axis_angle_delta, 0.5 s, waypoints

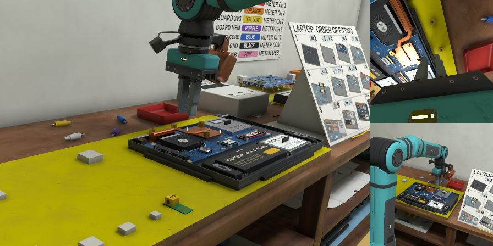R 651 -169 868, 0 0 -100, 92 -40 0, 19. Camera 317 675 1086, 36 -90 -27, -91 -39 10

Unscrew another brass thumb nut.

position: -3.7 0.8 0.1; rotation: 0.00 0.00 -1.00 62.6
